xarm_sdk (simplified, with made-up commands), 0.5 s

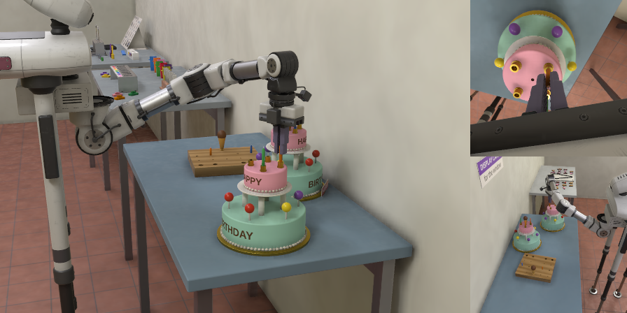R 697 -368 253, 0 0 -100, 56 -83 0, 7. Base. Camera 147 -1759 709, 28 91 -30, 96 -29 0
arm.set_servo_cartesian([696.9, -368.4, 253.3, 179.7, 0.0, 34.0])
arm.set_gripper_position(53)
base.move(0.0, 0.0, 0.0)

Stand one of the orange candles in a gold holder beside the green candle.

arm.set_servo_cartesian([697.0, -368.4, 253.3, 179.7, 0.0, 34.0])
arm.set_gripper_position(154)
base.move(-0.1, 0.0, 0.0)
